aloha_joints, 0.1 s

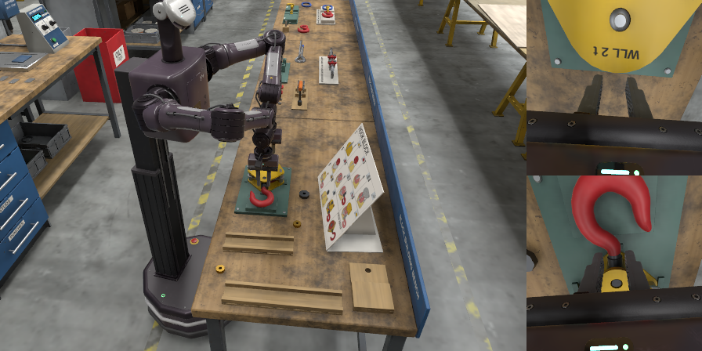R joints 100 18 -115 109 -66 2 80, 389 -36 934, 0 1 -100, -98 -17 0, 27. L joints 100 42 -116 125 -70 -6 91, 356 149 935, 0 0 -100, -99 -17 0, 29. Torso joints 790. Base. Camera 749 -1259 1920, -23 77 -60, 96 28 -1
[1.737, 0.726, -2.029, 2.180, -1.214, -0.097, 1.581, 0.26, 1.752, 0.306, -2.014, 1.908, -1.144, 0.039, 1.398, 0.24, 0.790, 0.000, 0.000, 0.000]

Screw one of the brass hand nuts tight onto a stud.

[1.736, 0.724, -2.029, 2.176, -1.213, -0.097, 1.579, 0.26, 1.753, 0.306, -2.013, 1.908, -1.144, 0.039, 1.398, 0.27, 0.790, 0.000, 0.000, 0.000]
